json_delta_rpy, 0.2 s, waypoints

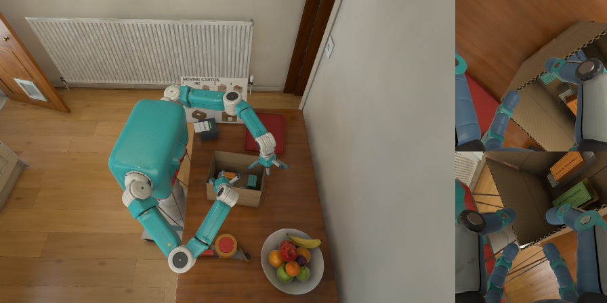R 354 -92 1003, -28 66 -70, -3 -73 -68, 44, tips 0 -29 124, 29 0 123, 0 28 123, -29 0 124. L 578 17 1003, 20 0 -98, 7 -100 1, 42, tips 0 28 123, 92 0 112, 0 -27 123, -95 0 110. Base. Camera 477 -666 2129, -9 55 -83, 99 17 1

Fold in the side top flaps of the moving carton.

{"right": {"position": {"x": -23.0, "y": 20.1, "z": 0.7}, "rotation": {"roll": -3.7, "pitch": -4.5, "yaw": 6.9}, "thumb": {"thumb_x": 0.0, "thumb_y": -0.5, "thumb_z": -0.3}, "index": {"index_x": 0.1, "index_y": 0.0, "index_z": -0.1}, "middle": {"middle_x": 0.0, "middle_y": 0.4, "middle_z": 0.5}, "ring": {"ring_x": -0.2, "ring_y": 0.0, "ring_z": -0.2}}, "left": {"position": {"x": 2.8, "y": -1.4, "z": -1.5}, "rotation": {"roll": 0.2, "pitch": -0.3, "yaw": -0.8}, "index": {"index_x": 4.3, "index_y": 0.0, "index_z": -4.0}, "middle": {"middle_x": 0.0, "middle_y": -0.3, "middle_z": 0.1}, "ring": {"ring_x": -2.2, "ring_y": 0.0, "ring_z": -2.2}}, "base": {"forward": 0.2, "left": 0.0, "turn_left": 0.0}}
